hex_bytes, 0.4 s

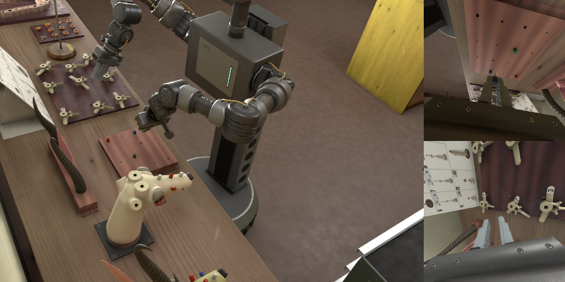R -331 986 1355, -43 86 -28, 62 50 60, 20. L -107 1018 1112, -28 87 40, -85 -3 -53, 10. Base. Camera 1162, 9 68 72, 99 -13 0

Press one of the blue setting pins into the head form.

800800800800800800D2698D5944357CB5C4830FF5800800800
